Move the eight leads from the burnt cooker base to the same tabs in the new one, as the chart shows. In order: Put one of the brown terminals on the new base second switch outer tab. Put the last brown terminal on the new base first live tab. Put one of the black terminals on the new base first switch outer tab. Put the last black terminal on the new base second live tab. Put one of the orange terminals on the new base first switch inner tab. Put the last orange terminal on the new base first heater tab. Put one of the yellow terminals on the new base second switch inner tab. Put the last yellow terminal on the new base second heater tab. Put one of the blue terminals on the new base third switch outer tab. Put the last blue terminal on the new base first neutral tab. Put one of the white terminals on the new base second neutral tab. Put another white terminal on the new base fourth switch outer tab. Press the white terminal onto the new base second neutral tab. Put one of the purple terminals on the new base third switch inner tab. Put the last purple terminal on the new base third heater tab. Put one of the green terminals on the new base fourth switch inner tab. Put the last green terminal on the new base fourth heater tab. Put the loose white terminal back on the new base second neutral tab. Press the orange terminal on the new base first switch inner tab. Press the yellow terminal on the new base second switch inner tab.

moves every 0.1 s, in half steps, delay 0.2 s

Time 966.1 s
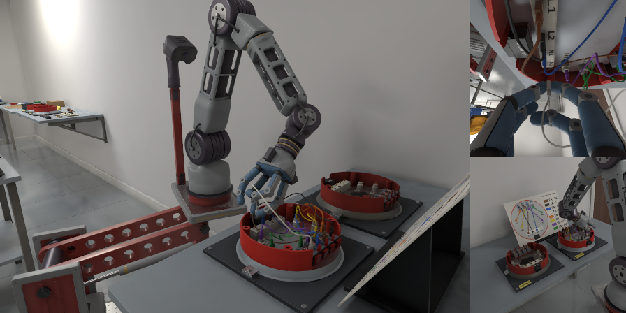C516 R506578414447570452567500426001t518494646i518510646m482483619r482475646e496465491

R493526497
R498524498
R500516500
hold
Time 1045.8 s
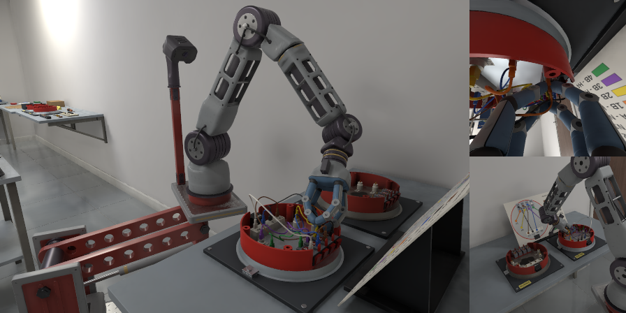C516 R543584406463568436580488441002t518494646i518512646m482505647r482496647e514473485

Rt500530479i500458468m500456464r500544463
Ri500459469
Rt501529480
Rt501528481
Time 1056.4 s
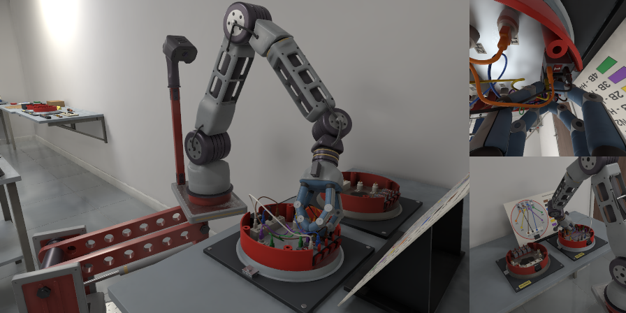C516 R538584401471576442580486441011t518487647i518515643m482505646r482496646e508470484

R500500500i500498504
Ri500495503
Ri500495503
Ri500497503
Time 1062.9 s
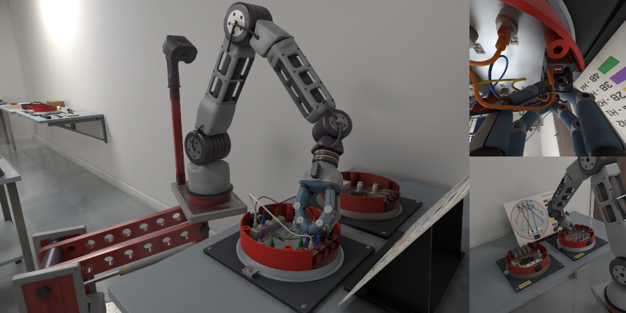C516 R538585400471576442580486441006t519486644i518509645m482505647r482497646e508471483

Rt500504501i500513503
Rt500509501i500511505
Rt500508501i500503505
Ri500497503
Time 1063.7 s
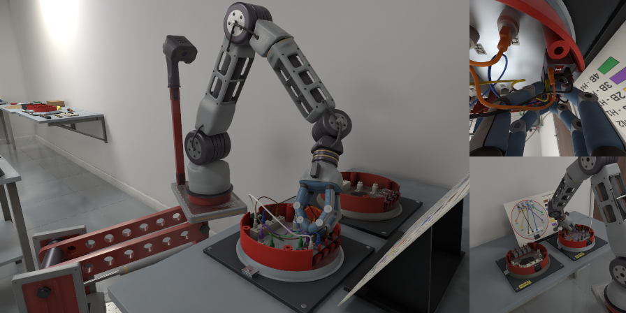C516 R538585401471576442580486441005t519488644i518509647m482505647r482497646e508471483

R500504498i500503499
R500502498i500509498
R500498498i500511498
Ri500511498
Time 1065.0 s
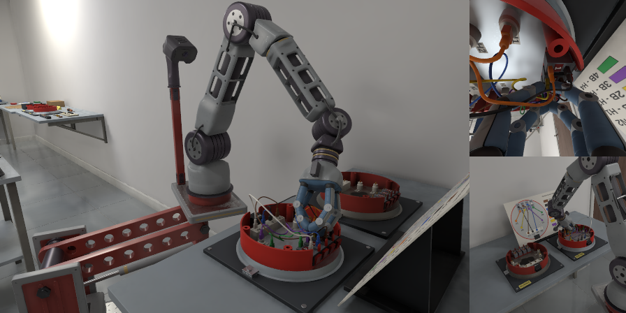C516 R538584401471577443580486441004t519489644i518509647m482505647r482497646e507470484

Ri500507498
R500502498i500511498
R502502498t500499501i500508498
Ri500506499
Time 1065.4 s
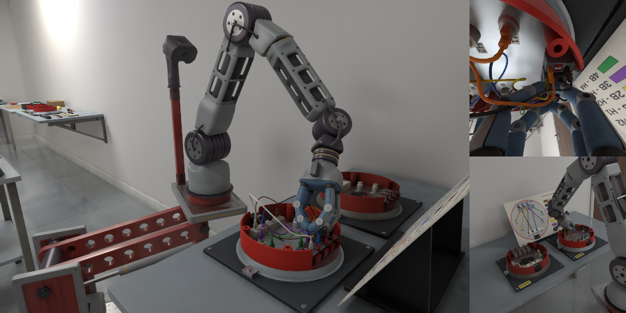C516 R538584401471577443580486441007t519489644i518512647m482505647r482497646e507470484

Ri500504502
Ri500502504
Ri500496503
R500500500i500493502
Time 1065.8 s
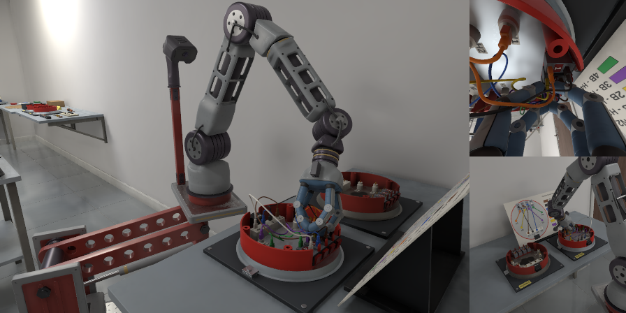C516 R538584401471577443580486441010t519488645i518514645m482505647r482497646e507470484

Ri500493502
Ri500497501
Ri500502499
Ri500507498
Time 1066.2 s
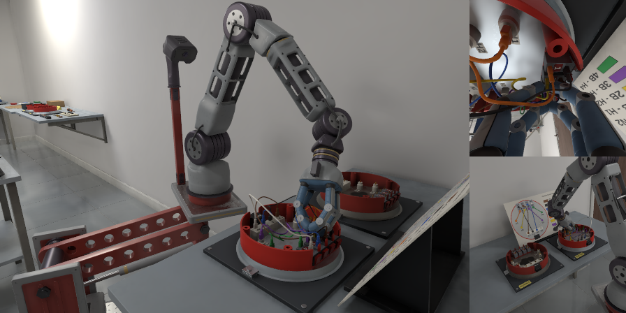C516 R538584401471577443580486441006t519488645i518509649m482505647r482497646e507470484

R500502498i500511498
Rt500499500i500505498
R501502496
Ri500502501
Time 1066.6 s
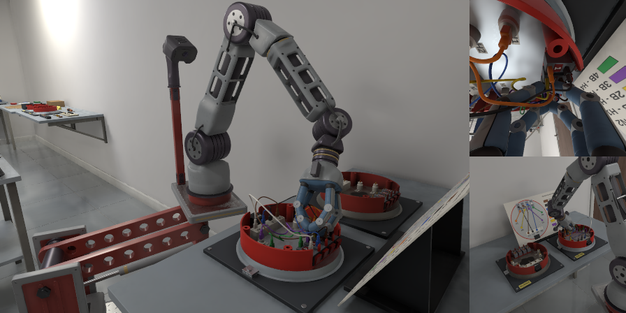C516 R538584401471577443580486441010t519488645i518514645m482505647r482497646e507470484

Ri500502504
Ri500499504
R500500500i500497503
Ri500499503
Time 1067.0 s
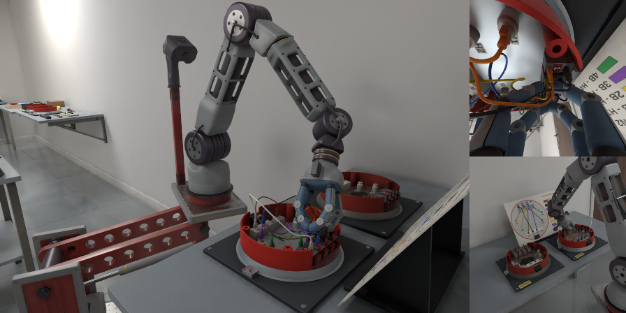C516 R539584401471577443580486441009t519487645i518512647m482505647r482497646e507470484

Ri500500501
Ri500502499
Ri500505497
R500502498i500510498
Ri500510498
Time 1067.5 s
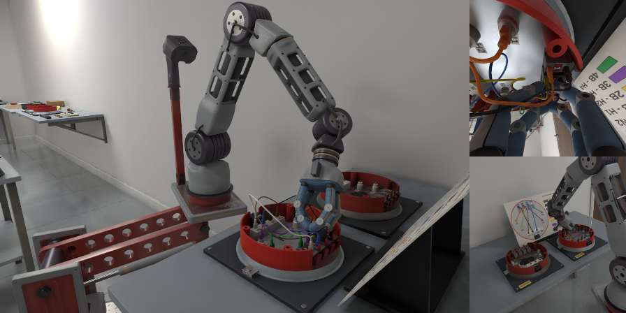C516 R538584401471577443580486441008t519487645i518511648m482505647r482497646e507470484

R501502496i500509499
Ri500507501
Ri500506505
Ri500498504
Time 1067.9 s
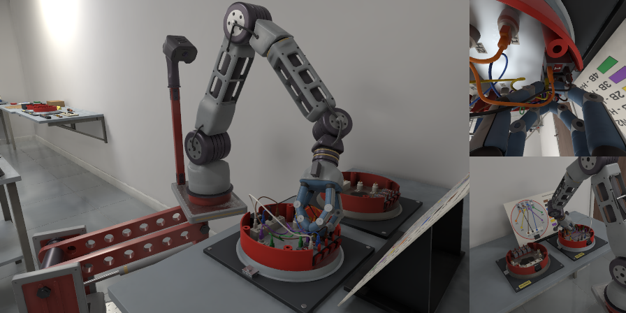C516 R538584400471577443580486441011t519487645i518514643m482505647r482497646e507470484

Ri500493502
Rt499505502i500492502
Ri500490501
Rt499505501i500493501
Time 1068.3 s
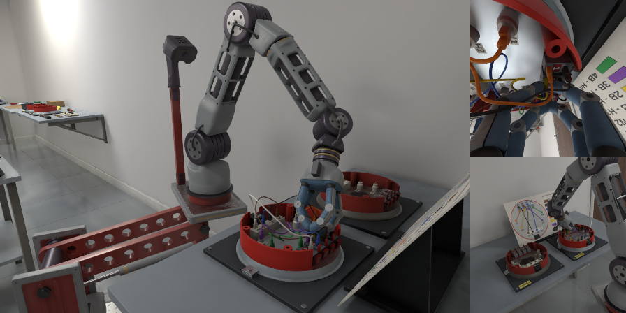C516 R539584400471577443580486441007t519487645i518510646m482505647r482497646e507470484

Rt500508499i500495499
Rt500510498i500496497
Rt500513496i500500497
R500502498t501514493i500503497
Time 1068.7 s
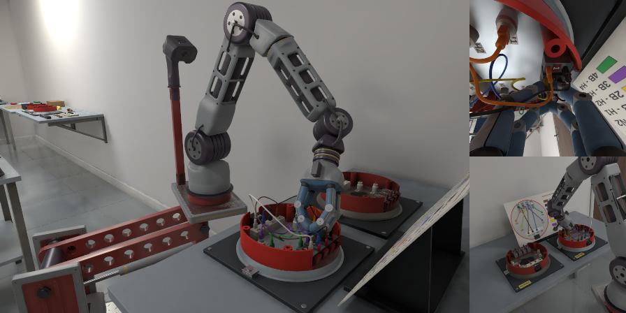C516 R539584400471577443580486441002t518490648i518508649m482505647r482497646e507470484

Rt501514492i500503497
Rt501513490i500499496
hold
hold
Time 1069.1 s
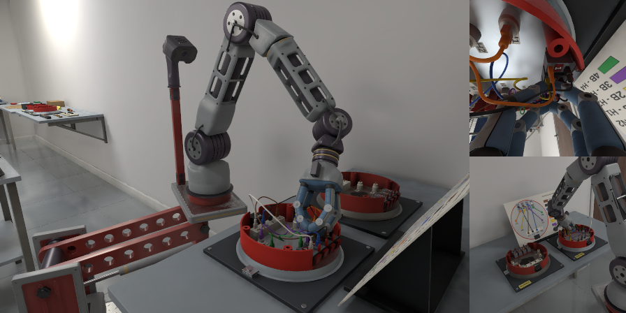C516 R538584401471577443580487441003t519493647i518512646m482506647r482497646e507470484

hold
hold
Rt499502500i500493498m500462473r500536474
Rt499516491i500473486m500469480r500529482
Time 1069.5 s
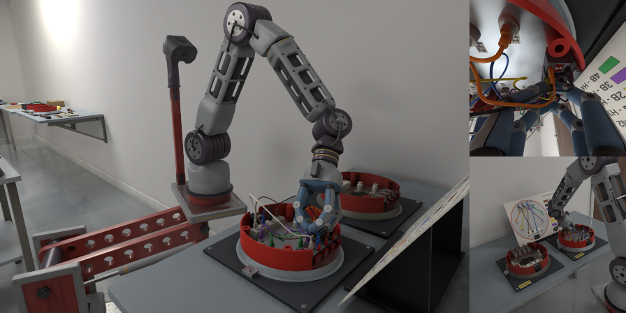C516 R538584401471577443580487441002t519494644i518512645m482506647r482497646e507470484

Rt499529480i500458469m500454461r500543463
Rt500534474i500456463m500450453r500548454
Rt500534475i500457464
Ri500458465
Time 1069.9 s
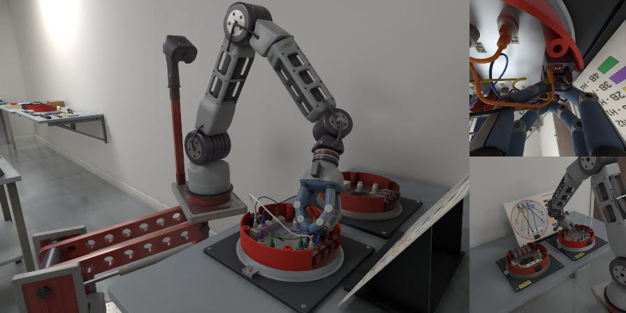C516 R538584400471577443580487441000t518492645i518508644m482506647r482497646e508470484

Rr500547455
hold
Rt500535473i500456461m500449449r500549451
R502508498t500536472i500454459m500448447r500550448
R502514498t500536471i500454458m500448446r500550447
R502518498
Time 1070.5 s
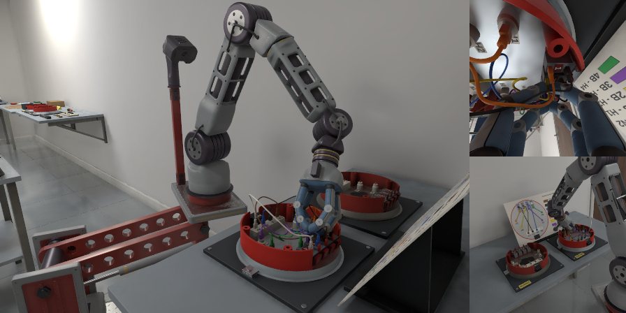C516 R538585400470576443580487441000t518493644i518508644m482506647r482497646e508471483

R501522496m500447445
R503522495
hold
hold
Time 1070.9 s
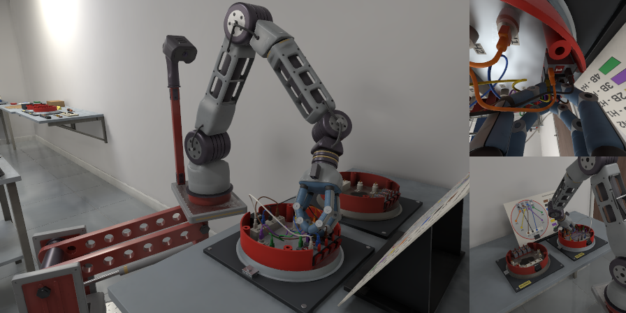C516 R538585400471576442580486441000t518494644i518508644m482506647r482498645e508471483

R504510497
R504502499
R502502498
R502504498
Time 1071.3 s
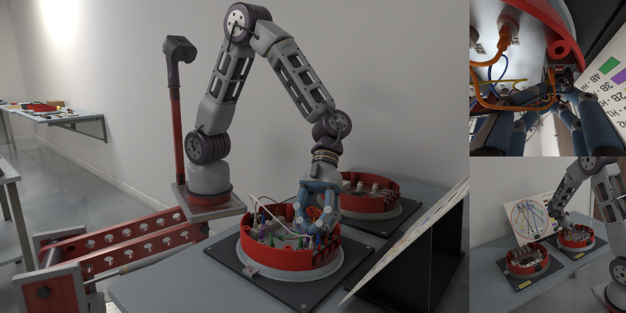C516 R538585401471577443580487441000t518494644i518508644m482506647r482498645e508471483

hold
hold
Rt500521487i500467477
Rt500489500i500505499
Rt500485499i500511499
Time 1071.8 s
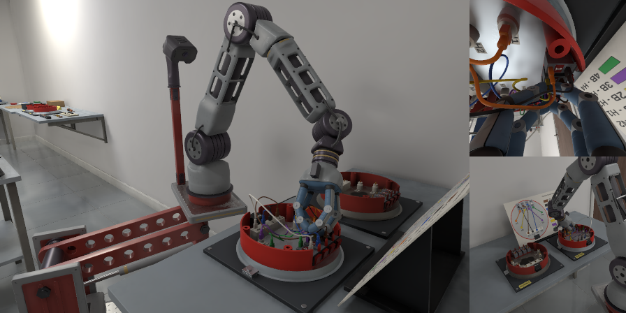C516 R538585400471576443580487441000t518494644i518508644m482506647r482498645e508471483

R502504500t500484499i500511498
Rt500494500i500513499
Rt500505501i500511502
Rt500509501i500507505
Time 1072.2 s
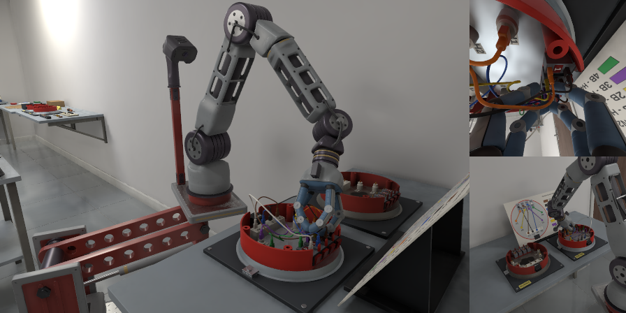C516 R538585400471576442580486441020t518479643i518515641m482506647r482497645e508471483

Rt500507501i500496504
Rt500504500i500489502
Ri500489502
R500506498500500500500i500489501
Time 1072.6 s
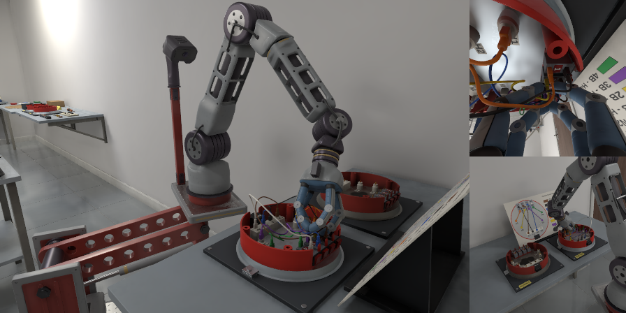C516 R538585401471576442580486441008t518488644i518513643m482506647r482497645e508470484

Ri500498501
Ri500502500
Rt500501500i500507497
R500502500t500502500i500511498
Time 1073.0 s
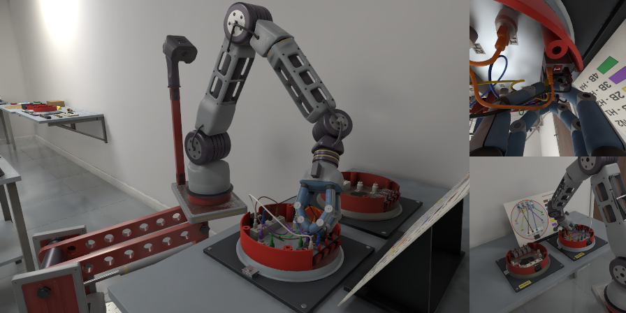C516 R538585400471576442580486441004t518489644i518509646m482506647r482497645e508471483

R502498500t500501500i500511498
R504494501i500511499
Ri500508501
Rt500501499i500503503
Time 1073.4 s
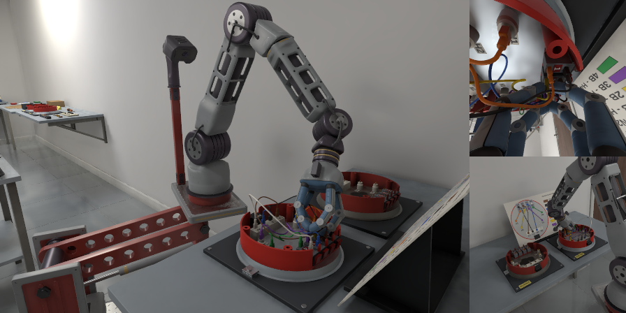C516 R539584401471576442580486441012t518489644i518517642m482506647r482497645e507470484

R500500500t500502498i500495503
Ri500489502
Ri500489502
Rt501501499i500494501
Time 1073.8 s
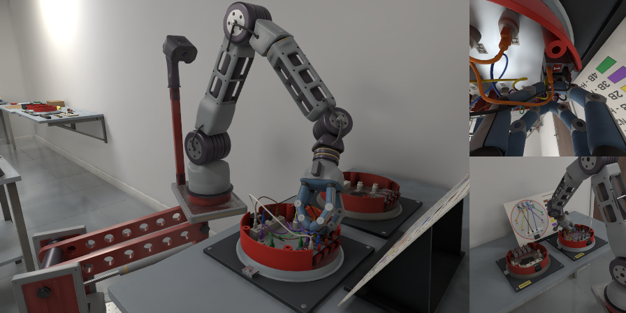C516 R539584401471576442580486442008t518490643i518514644m482506647r482497645e507470484

Rt501501500i500502500
Ri500506498
R500498500t500501501i500510498
R502496502t499501501i500505498
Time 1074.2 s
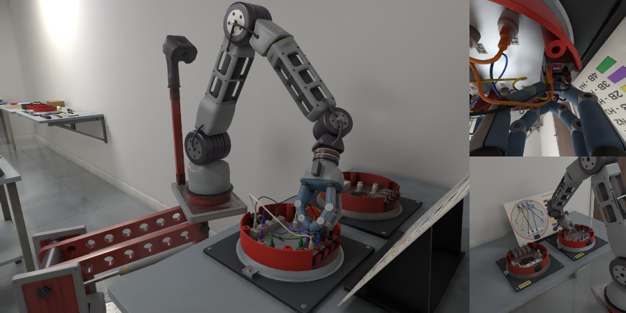C516 R539584401471576442580486441005t519490643i518511645m482506647r482497645e507470484

R505492503t498501502i500501500
R505492503t498501501i500497501
Rt498501500
Rt499500498
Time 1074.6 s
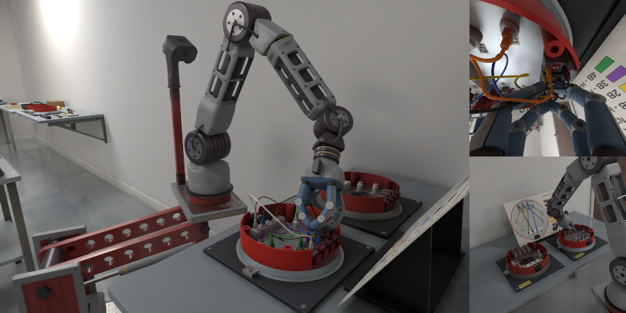C516 R539582401471576442580486442010t517490645i518515644m482506647r482497645e507470485

R500500500t501500496
R502498500t502500495i500499500
R502496502t502500497
R505490505t501498503i500500501
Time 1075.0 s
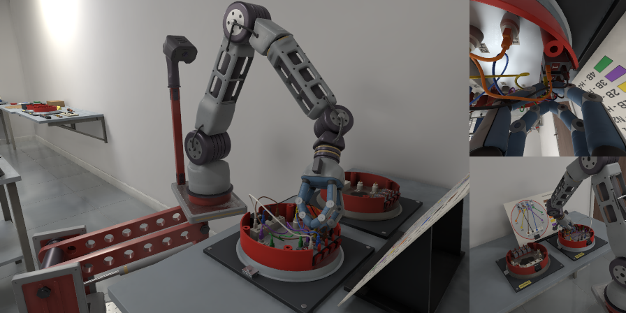C516 R540582401471576442580486442007t518490642i518513644m482506647r482497645e507470485

R507484507t500497505
R507480507t500497505i500500502
R507476505
R505470505t500499501
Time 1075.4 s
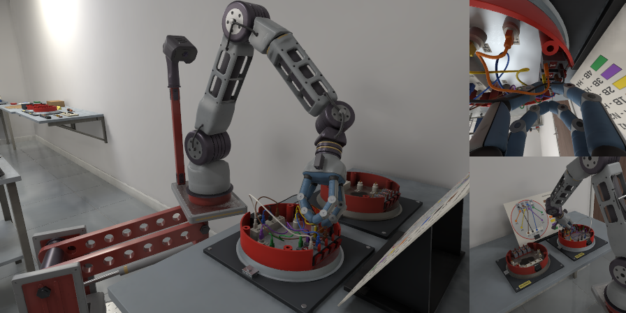C516 R541579403471576442580486441011t519487645i518513646m482506647r482497645e506469487

R505464505
R507460505
R507462507
R505476507
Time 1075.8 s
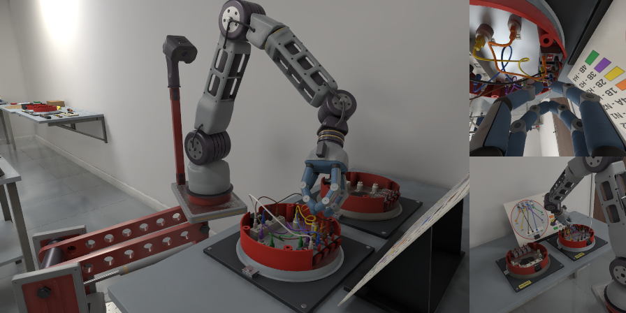C516 R542572404471576442580486442011t519486646i518513647m482506647r482497645e503467490

R502492502
hold
R500500500
R500498502t500501500m500456462r500541464
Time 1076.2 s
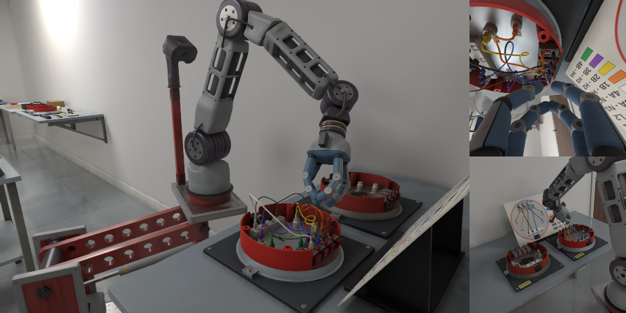C516 R543568404471577442580486441011t519486646i518513647m482506647r482497645e502466492

R501480506t500498501i500503500m500491493r500506494
R502458512t500494500i500506500m500516500r500481501
R503440528502502500500t500491500i500510500m500520500r500478501
R501430542506506499500t500491500i500509500m500520502r500479502
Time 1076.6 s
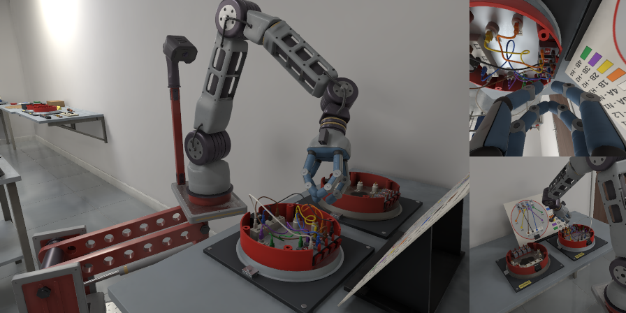C516 R543564406471576442580486441015t519484647i518515647m482507645r482494645e500465494

R498426561510510500500m500512501
R495430576516514499500r500495500
R492436585518516499500m500501500r500499500
R493438587518518501500i500501500
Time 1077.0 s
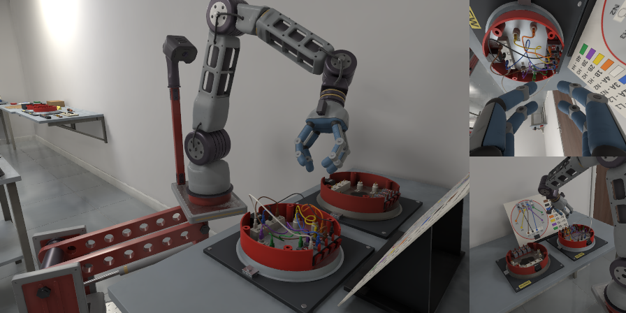C516 R543548419468581450576490435032t519475647i518524647m482526647r482474647e492462503

R493448576518516501500m500499500r500501500
R494460558514512500500
R498478533508508501500
Rm500499500r500501500
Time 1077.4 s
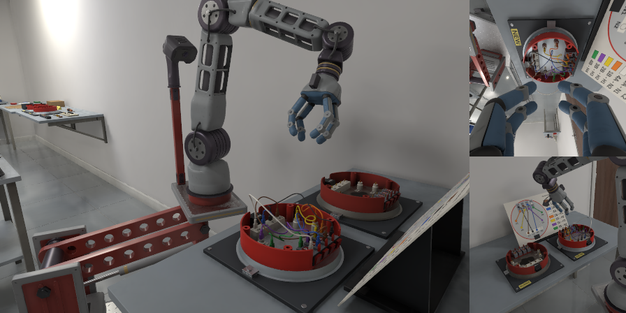C516 R541537436464586464568498427033t519475647i518524647m482526647r482474647e486460508

R500500500
hold
hold
hold
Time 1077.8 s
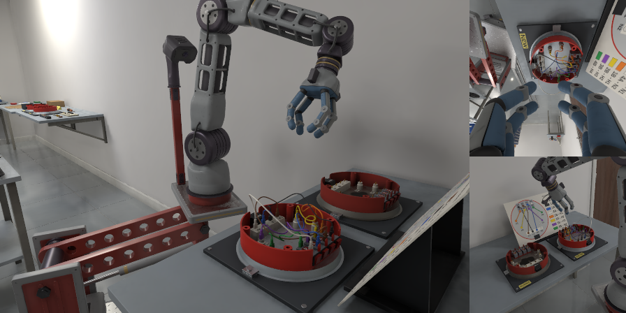C516 R541536437463586466567499426033t519475647i518524647m482525647r482475647e486460509

hold
hold
hold
hold
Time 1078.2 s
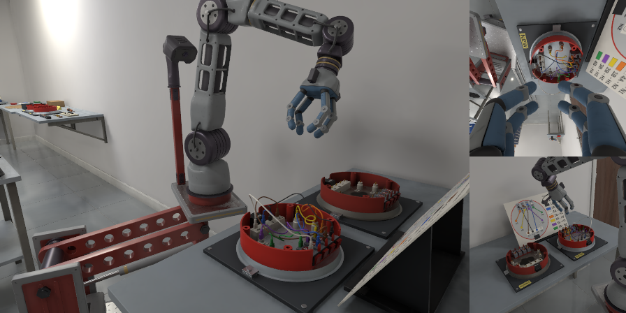C516 R541536437463586466567499426033t519475647i518524647m482525647r482475647e486460508

hold
hold
hold
hold
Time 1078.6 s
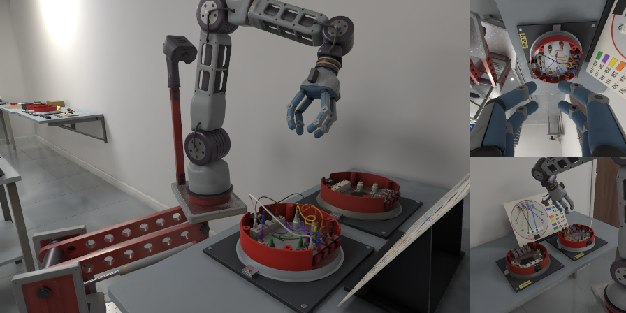C516 R541536437463586466567499426033t519475647i518524647m482525647r482475647e486460508

done
